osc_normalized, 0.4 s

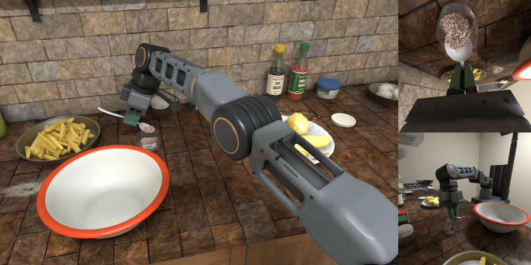R 660 335 97, 5 42 -91, -99 14 0, 5. Camera -62 287 526, 81 -16 -57, -21 -98 -1

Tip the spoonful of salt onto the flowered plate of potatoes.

[-0.010, -0.021, 0.014, -0.030, 0.006, 0.000, 1.00]
